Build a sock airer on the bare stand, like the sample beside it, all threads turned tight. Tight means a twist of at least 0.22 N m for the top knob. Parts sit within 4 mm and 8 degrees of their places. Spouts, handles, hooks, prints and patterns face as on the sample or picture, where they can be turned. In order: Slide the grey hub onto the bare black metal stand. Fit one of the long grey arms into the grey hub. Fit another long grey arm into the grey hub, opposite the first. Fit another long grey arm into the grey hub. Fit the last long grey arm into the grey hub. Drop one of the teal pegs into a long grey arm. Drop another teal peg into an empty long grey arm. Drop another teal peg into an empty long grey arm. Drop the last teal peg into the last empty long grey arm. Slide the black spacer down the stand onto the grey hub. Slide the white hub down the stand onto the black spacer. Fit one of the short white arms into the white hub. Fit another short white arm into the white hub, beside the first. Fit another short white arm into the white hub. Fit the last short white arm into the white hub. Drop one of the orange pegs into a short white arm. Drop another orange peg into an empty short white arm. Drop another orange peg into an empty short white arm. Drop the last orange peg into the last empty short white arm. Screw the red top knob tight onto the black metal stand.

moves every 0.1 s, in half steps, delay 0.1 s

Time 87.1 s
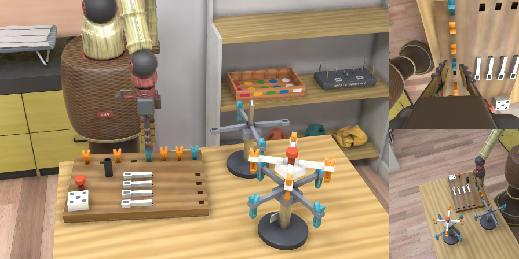C533 R462737607500600500508500400030e434589671

hold
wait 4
R498510501
R497524502500500500480
R497528502
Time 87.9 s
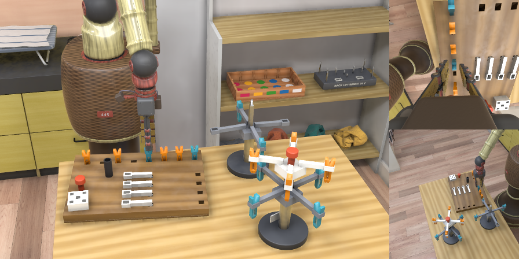C533 R462738607500600500508500400030e435590670

R497522502
R498512504
Re506498487
hold
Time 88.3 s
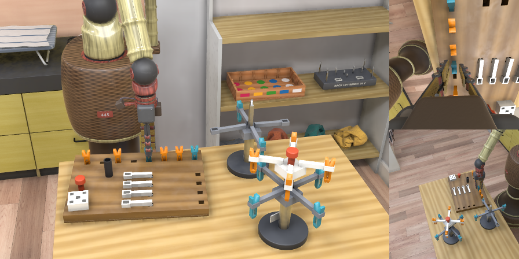C533 R462744607500600501508501400024e436593667

R498496501
hold
hold
hold
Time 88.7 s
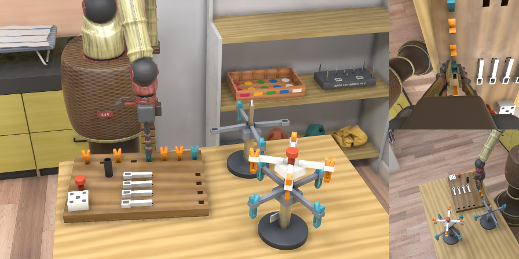C533 R462744607500600500508500400013e436593667

R498484501
R498468501
R499452503
R499440503
